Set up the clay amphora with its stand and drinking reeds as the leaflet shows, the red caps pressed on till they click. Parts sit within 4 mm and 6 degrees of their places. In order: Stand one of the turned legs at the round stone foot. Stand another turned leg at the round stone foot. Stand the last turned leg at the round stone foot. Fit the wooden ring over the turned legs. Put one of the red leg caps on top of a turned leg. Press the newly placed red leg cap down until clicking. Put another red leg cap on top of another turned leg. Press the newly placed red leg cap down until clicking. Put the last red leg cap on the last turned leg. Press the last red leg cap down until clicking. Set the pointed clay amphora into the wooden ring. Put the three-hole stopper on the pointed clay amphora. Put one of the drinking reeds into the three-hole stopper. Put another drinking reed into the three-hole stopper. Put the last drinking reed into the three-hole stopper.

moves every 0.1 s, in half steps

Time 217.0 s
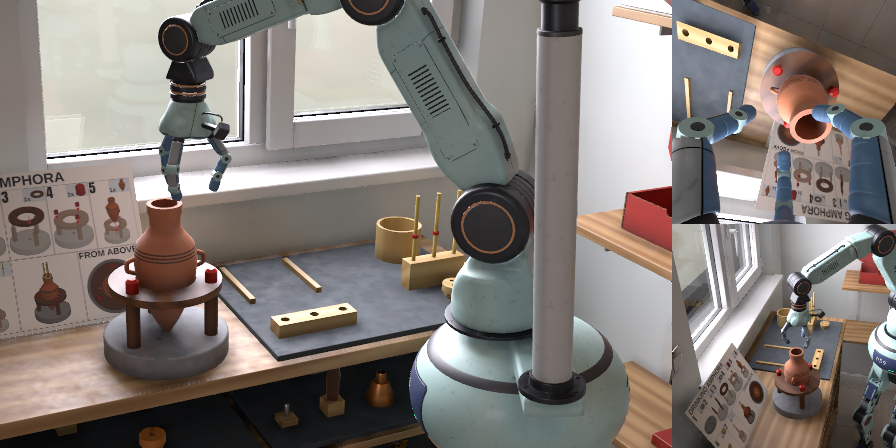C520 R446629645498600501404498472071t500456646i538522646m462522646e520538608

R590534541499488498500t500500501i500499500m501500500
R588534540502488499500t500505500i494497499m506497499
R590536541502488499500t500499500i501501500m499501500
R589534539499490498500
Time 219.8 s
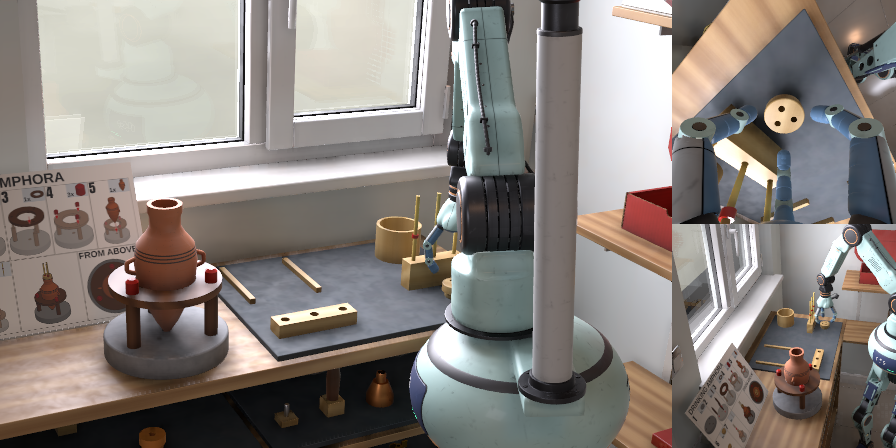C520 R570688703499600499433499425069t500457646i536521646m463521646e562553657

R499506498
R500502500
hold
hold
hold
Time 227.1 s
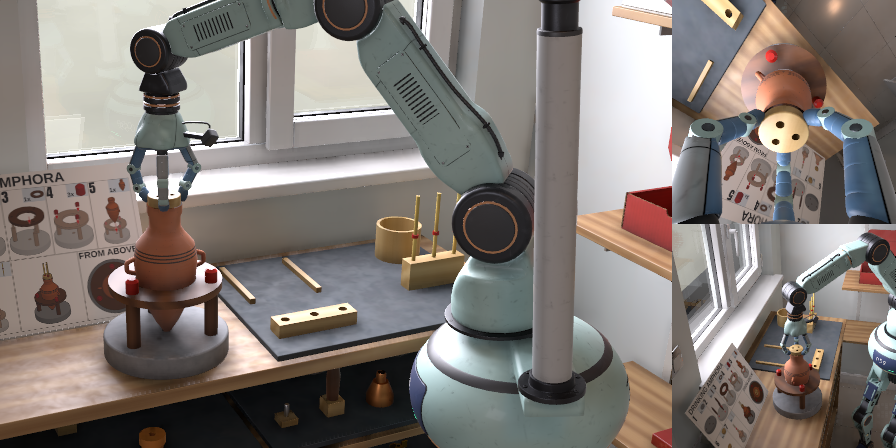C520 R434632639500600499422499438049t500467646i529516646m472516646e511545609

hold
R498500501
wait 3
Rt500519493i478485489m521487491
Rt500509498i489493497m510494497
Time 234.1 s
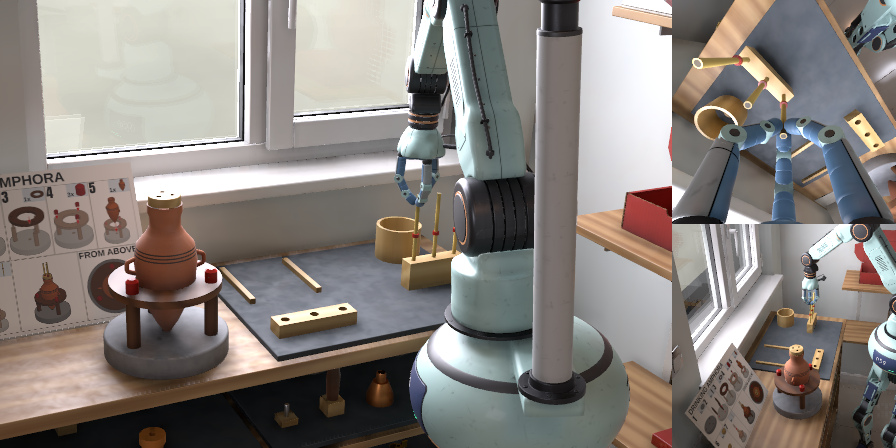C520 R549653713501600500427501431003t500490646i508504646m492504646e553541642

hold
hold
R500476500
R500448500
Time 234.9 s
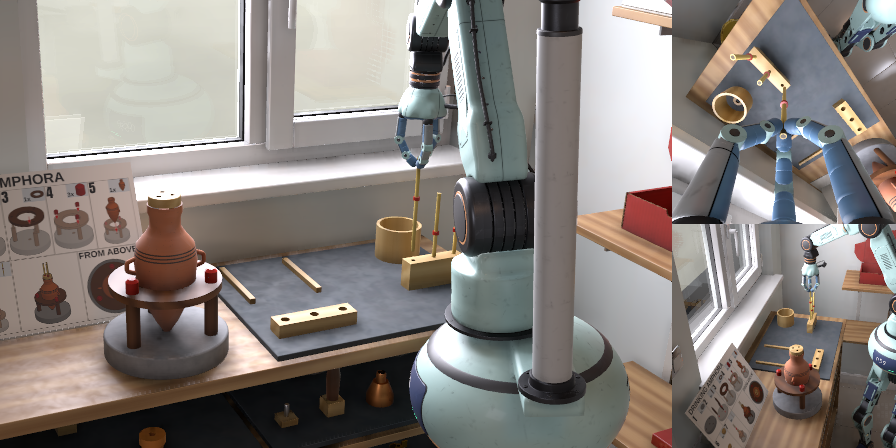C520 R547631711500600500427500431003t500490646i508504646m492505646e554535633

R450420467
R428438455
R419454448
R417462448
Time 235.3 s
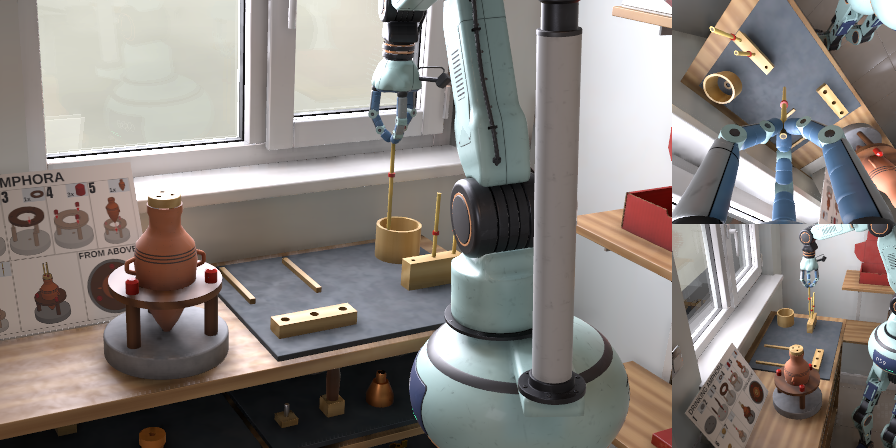C520 R532617701501600500427501431003t500490646i508504646m492505646e551531622

R413464445
R413464445
R412462444
R413462445
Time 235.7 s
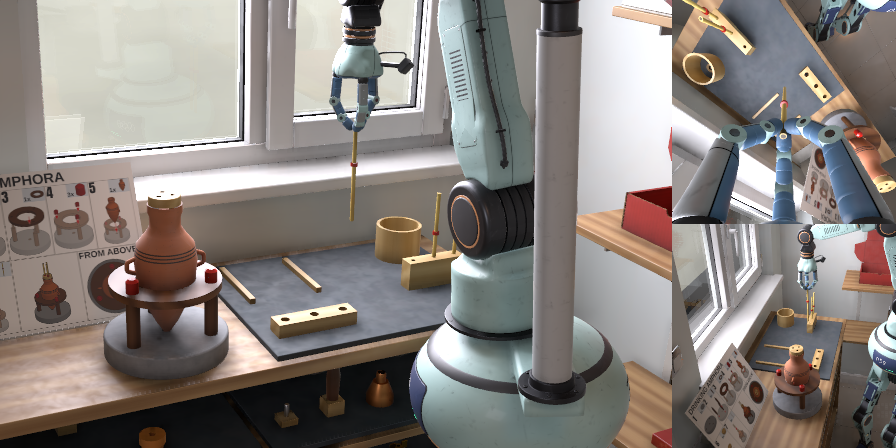C520 R513609689500600500427501431003t500490646i508504646m492505646e548528613

R413464445i491495495m509494494
R413464445
R416464446
R413464445
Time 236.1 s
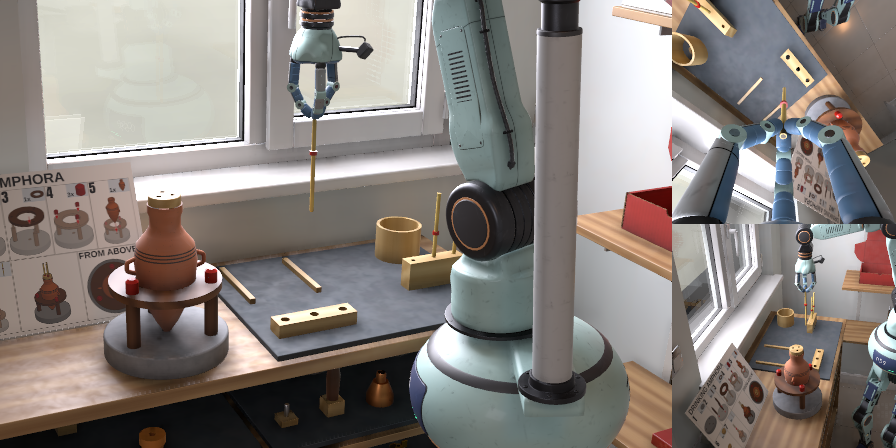C520 R494601676500600500427500431003t500490646i508504646m492504646e545528608

R414466447
R413464445
R413464445
R413464445
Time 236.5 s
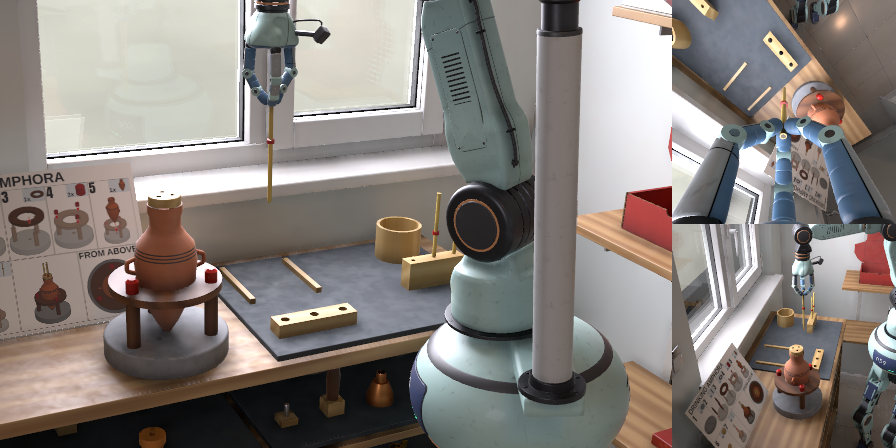C520 R474592664500600500427500432003t500490646i508504646m492504646e540529606

R413464445
R414466447
R413464445
R413464445
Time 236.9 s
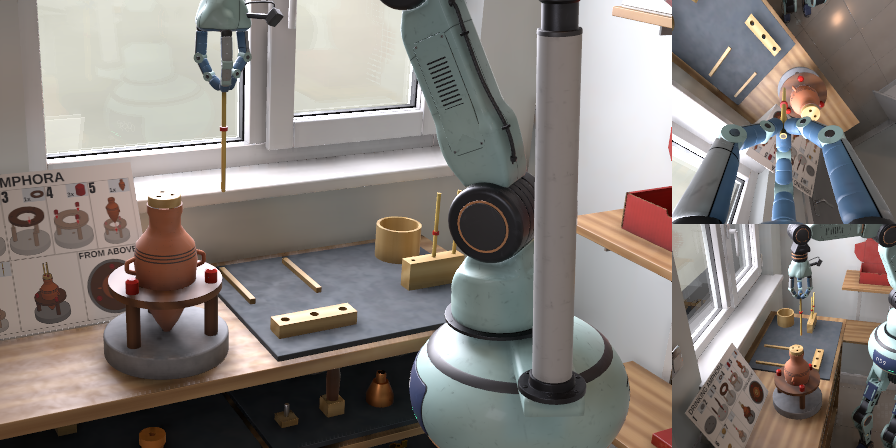C520 R455584651500600500427500432003t500490646i508504646m492504646e530533607

R413464445
R416466446
R421468450
R425472454
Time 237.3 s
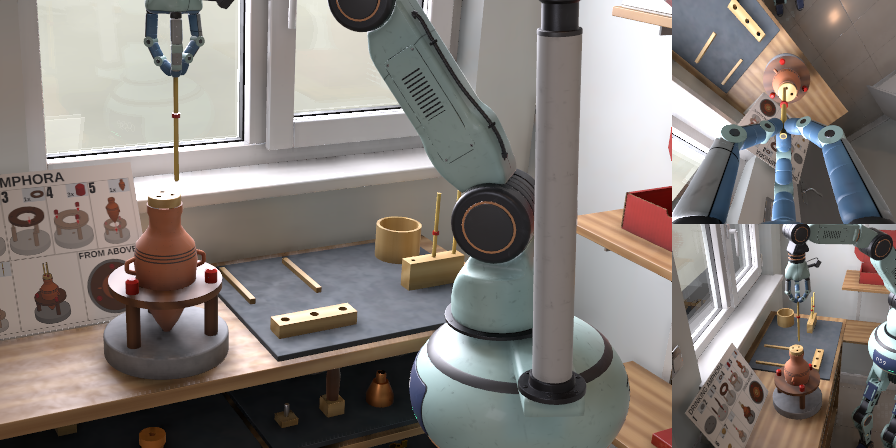C520 R437576639500600500427500432003t500490646i508505646m492504646e515541609

R449490470
R477510488498500501500
R496510498
R500504500
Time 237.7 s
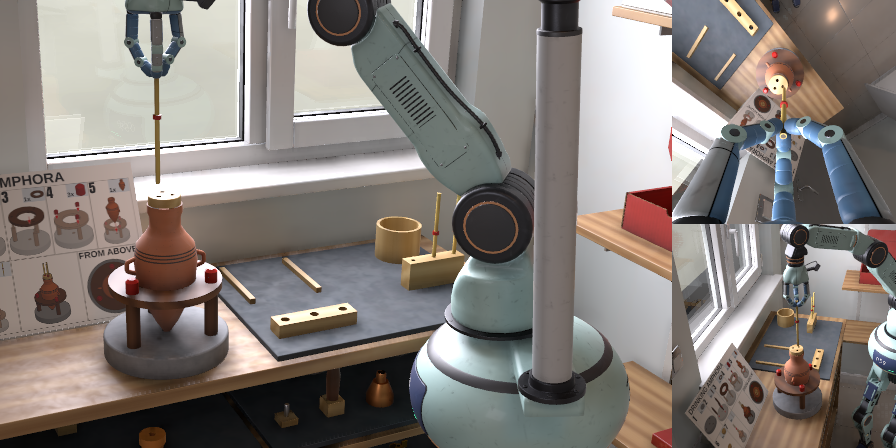C520 R433577636499600499427499432003t500490646i508505646m492504646e508547609

hold
hold
hold
hold
hold
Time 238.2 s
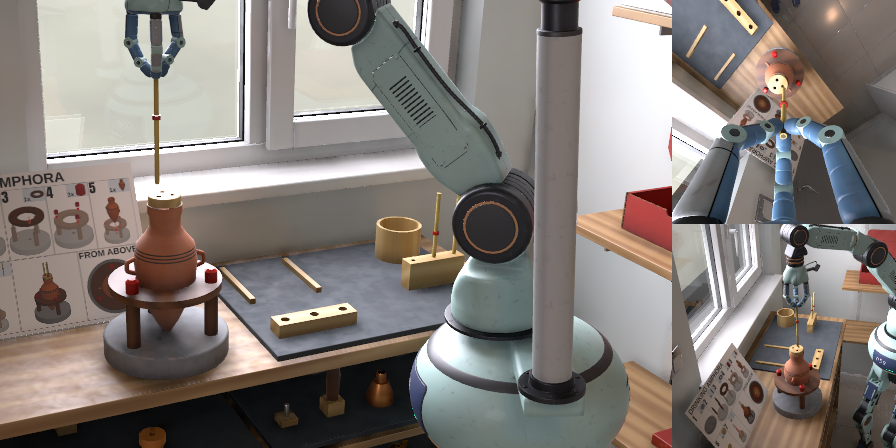C520 R432577636499600499427499432003t500490646i508505646m492504646e508547609

hold
R502512503
R504524507
R503524505
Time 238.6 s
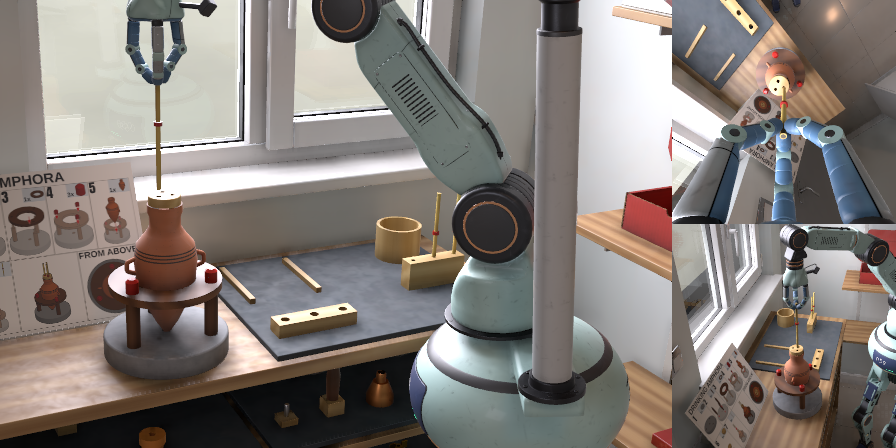C520 R433580637499600499427499432003t500490646i508505646m492504646e510546609

R501520502
R498520501
R500516500
R500510500
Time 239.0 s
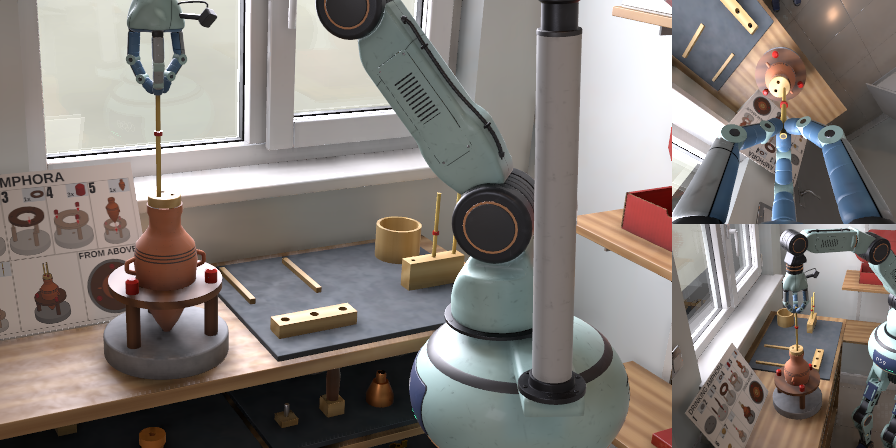C520 R433584637499600499427499432003t500490646i508505646m492504646e511544609

hold
Ri492494495m510494494
hold
hold
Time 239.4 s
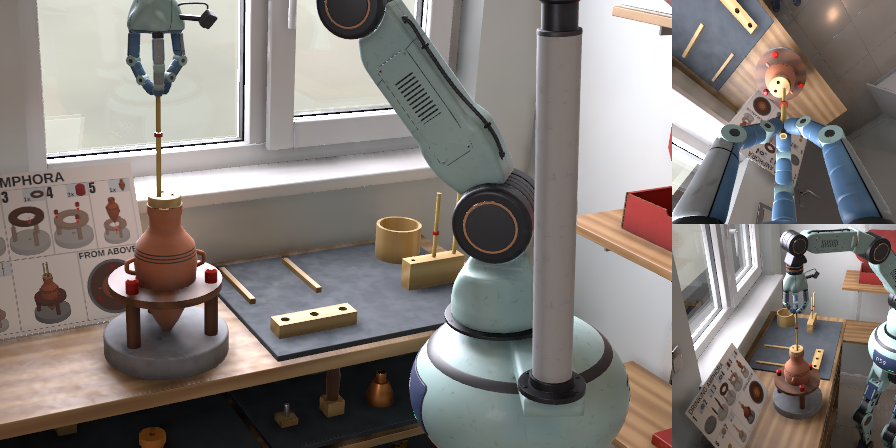C520 R433584637499600499427499432003t500490646i508504646m492504646e511544608

hold
R498522497502500499500
R497546495503500498500
R497570495
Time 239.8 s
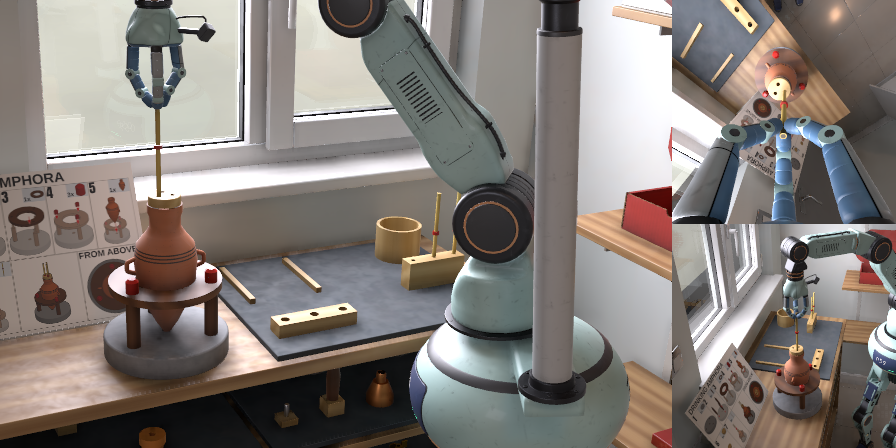C520 R432591637500600500427500431003t500490646i508504646m492504646e512543608

R499582498
R500578500
R500566500
R500548500
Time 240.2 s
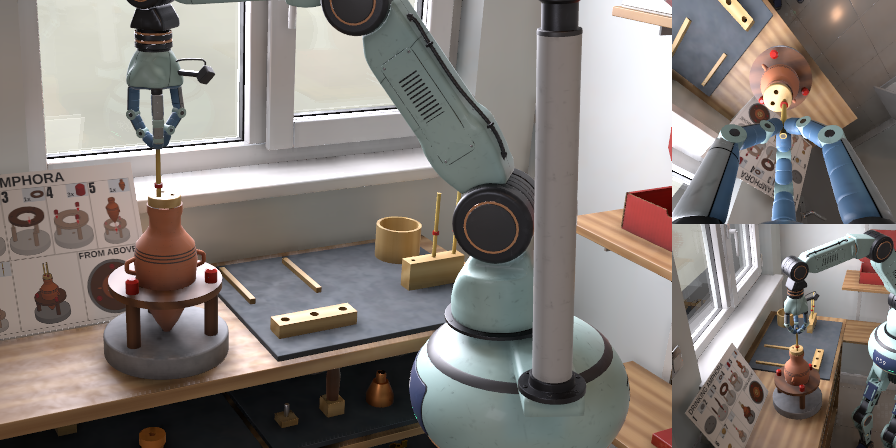C520 R432608637500600500427500432003t500490646i508504646m492504646e513543607

R500530500
R500516500
hold
hold
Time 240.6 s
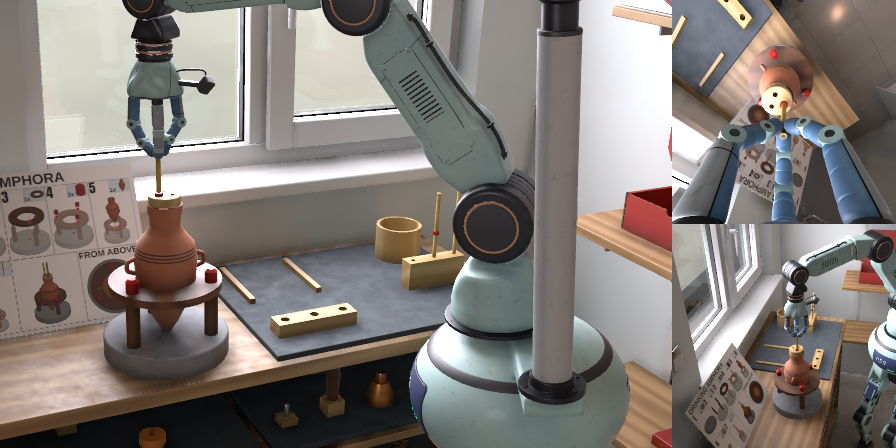C520 R432610637500600500427500432004t500489646i509505646m492505646e513543607

Rt500504498i496497497m505497497
Rt500501500i499500500m501500500
Rt500498500i502501500m498501500
Rt500497500i502501500m497501500
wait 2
Ri502501500m498501500
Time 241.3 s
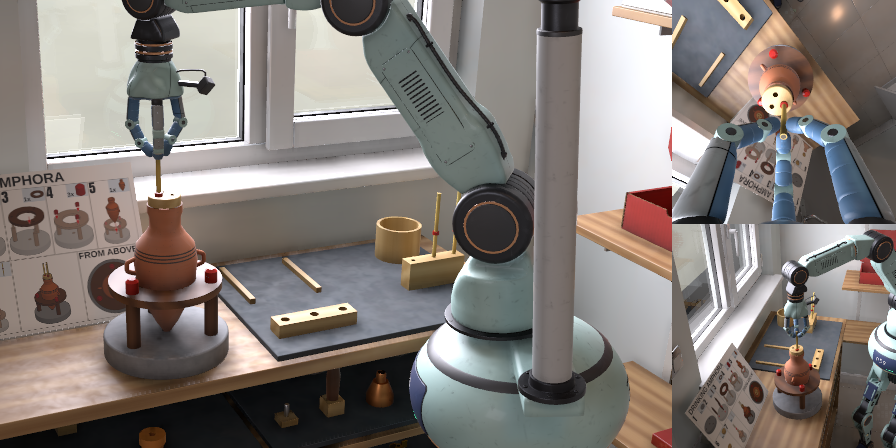C520 R432611637500600500427500432009t500486646i511506646m489505646e513543607

Rm498502500
Rt500499501i502502501
hold
hold
R500476500
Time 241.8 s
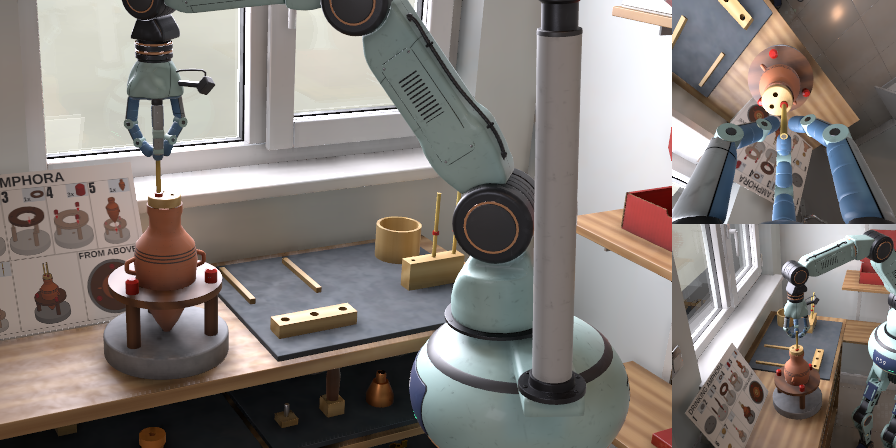C520 R432611637500600500427500432013t500485647i513507647m487507646e513543607

R504456502t500498500i502501500m498501501
R533466520
R564490540500498500500
R581506552500496500500
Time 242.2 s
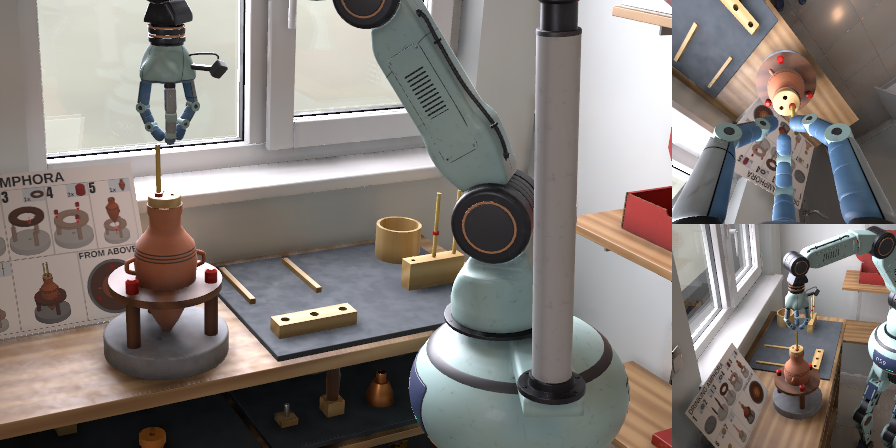C520 R437604640500600500427500431016t500484647i514508647m486508647e518539607

R587516555
R586520553499496498500
R587522555
R587522555502496499500
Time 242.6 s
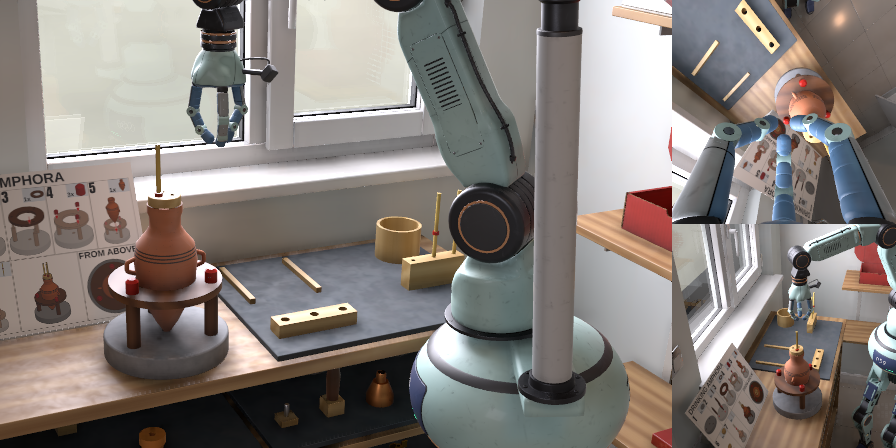C520 R458609653500600500429500429017t500483647i515508647m486508647e530533608

R586522553502496499500
R586520553
R584520554502498499500
R584522554502496499500
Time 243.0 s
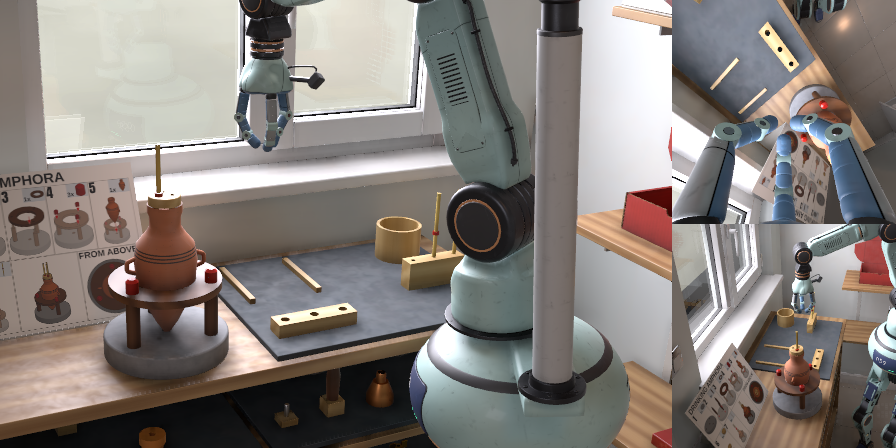C520 R477614666500600500431500427017t500483647i515508647m486508647e538530608

R587522555499496498500
R584522554499496498500
R584522554
R587522555502496499500
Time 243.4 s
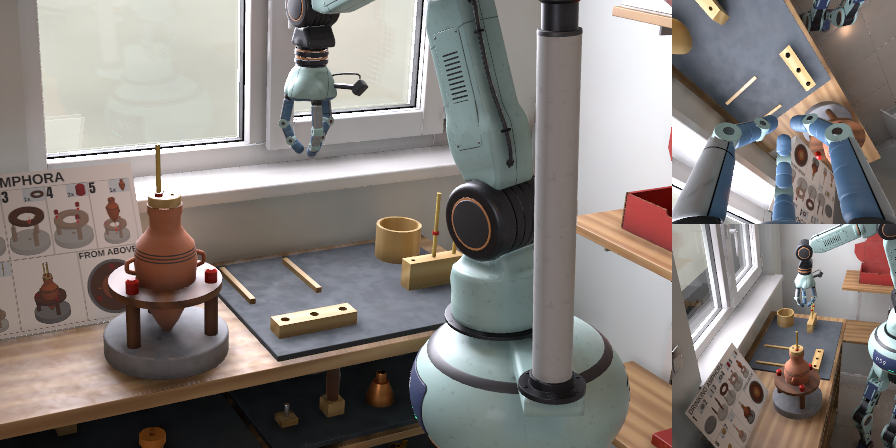C520 R496619678500600500433500426017t500483647i515508647m486508647e543529611

R586522553
R584522554502498499500
R584522554502496499500
R584520554
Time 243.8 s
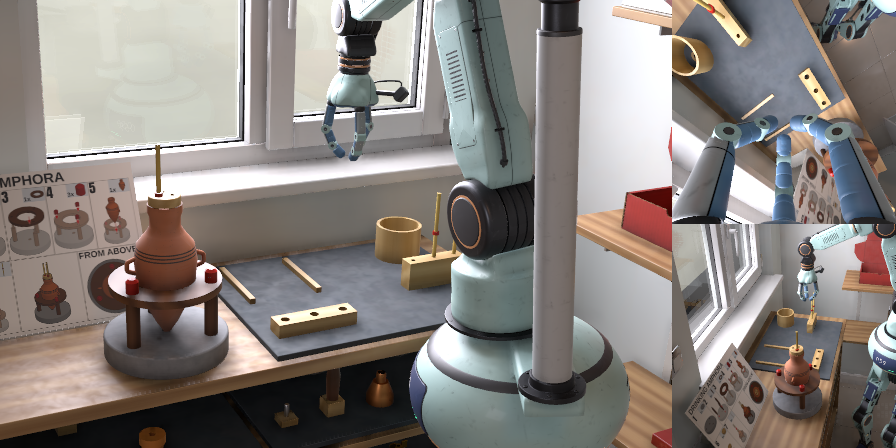C520 R515624690500600500435500424017t500483647i515508647m486508647e546530616

R587522555501498497500
R585522556502496499500
R585522556500496500500
R587522555500496500500
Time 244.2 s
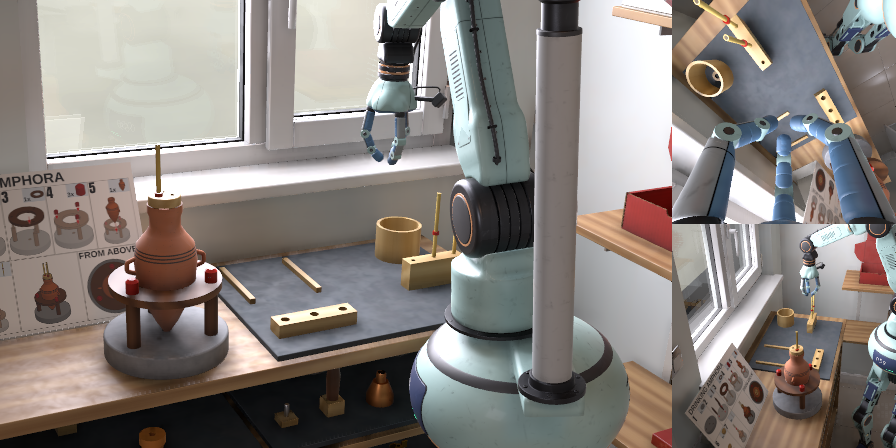C520 R534628702499600500437499422017t500483647i515508647m486508647e550532625

R586522553
R584522554502498499500
R583526552501496497500
R568544543
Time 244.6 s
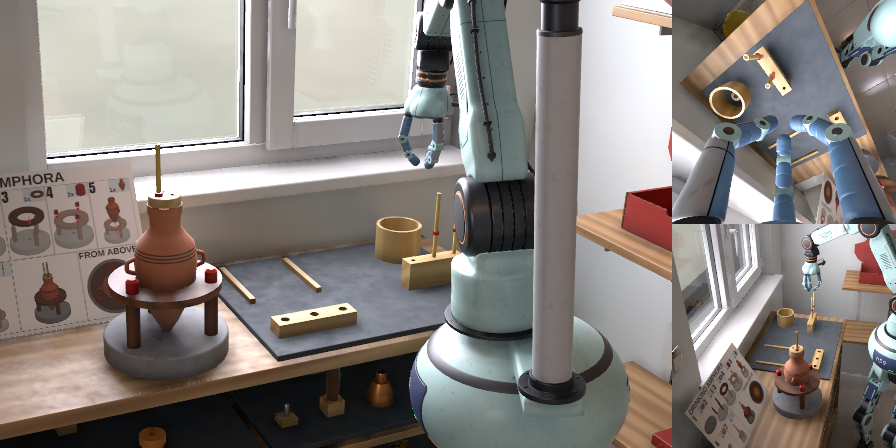C520 R553633714500600499439499420017t500483647i515508647m486508647e555536636

R545560529502498499500
R523554514
R505536504
R499518498
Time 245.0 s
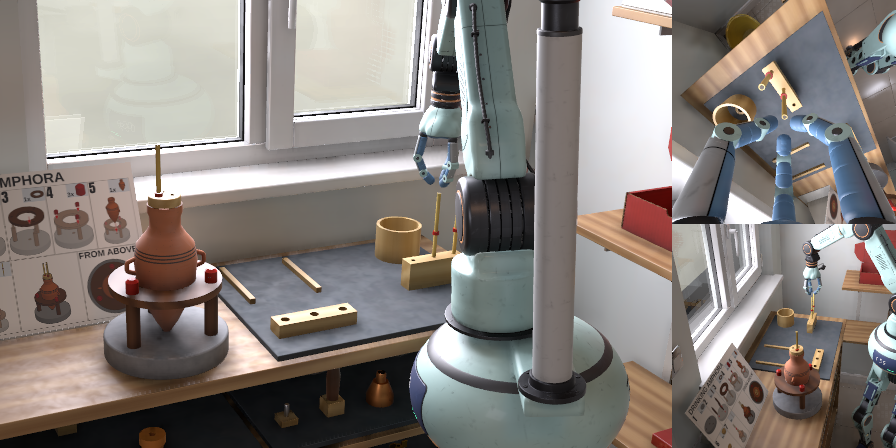C520 R560644719500600500440500420017t500483647i515508647m486508647e558541643

R499506498
hold
hold
R498500501
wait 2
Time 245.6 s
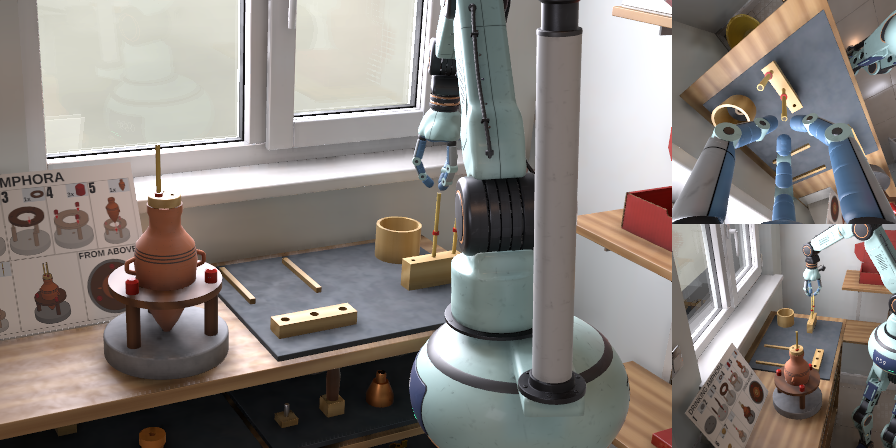C520 R559645719500600500440500420017t500483647i515508647m486508647e557541643

R503518501
R504536500
R504540500
R502532499
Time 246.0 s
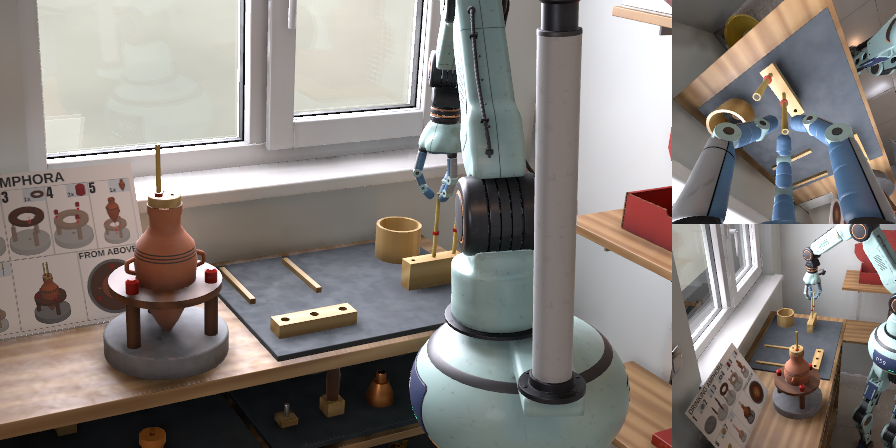C520 R560652719500600500440500420017t500483647i515508647m486508647e558543645

R499516498
hold
R500500500
Rt500506500i496497500m505497500
hold
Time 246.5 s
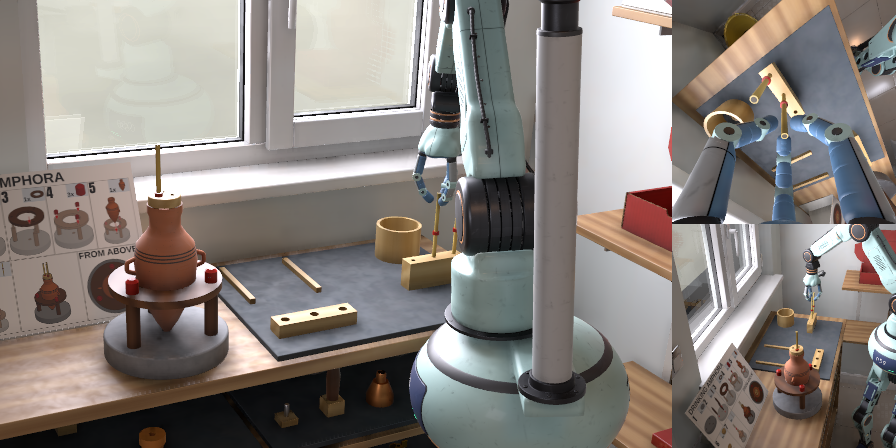C520 R560653718500600500440500420016t500484647i514508647m486508647e558543646

Rt500506500i495497500m505497500
Rt500506500i495498500m505497500
Rt500506500i495498500m505497500
Rt500502499i497499498m503498498
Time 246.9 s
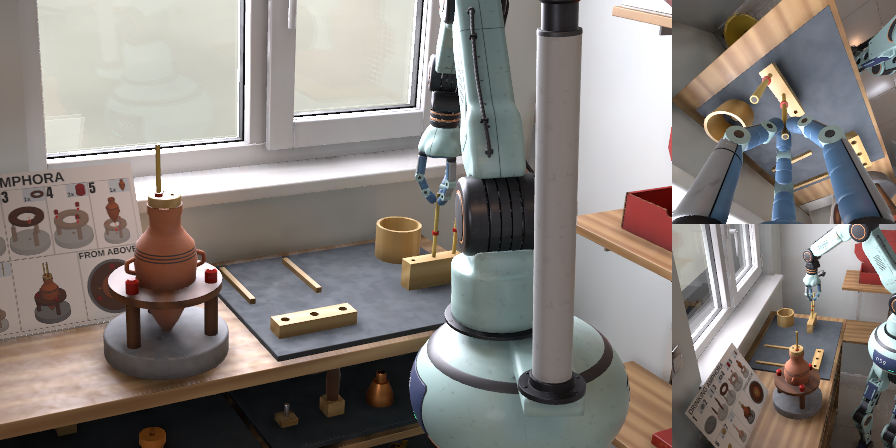C520 R560653718500600500440500420005t500491648i510506648m491505648e558543646

Rt500504496i493496495m508496494
Rt500507495i489493493m512493492
Rt500509495i489493493m512493492
Rt500508496
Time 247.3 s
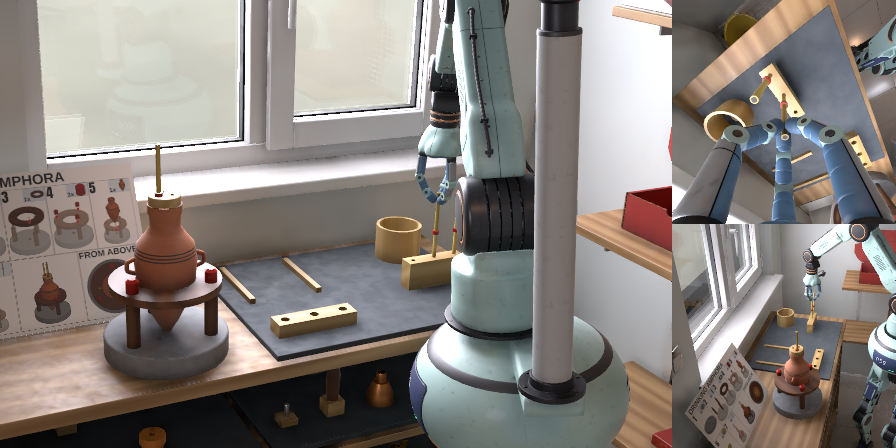C520 R560653719500600500440500420003t500491646i509505646m492504646e558543646

Rm511494494
hold
hold
R500476500
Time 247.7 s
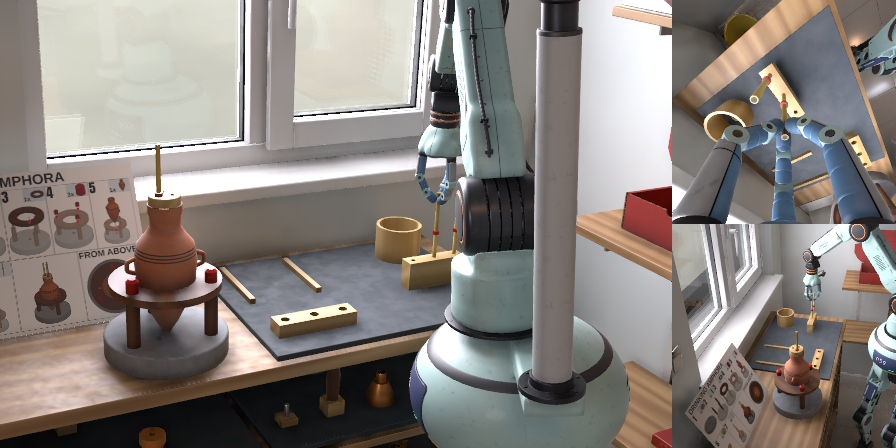C520 R560653719500600500440500420003t500491646i509505646m492504647e558543646

R500450500
R500430500
R497420499
R483416492500498500500
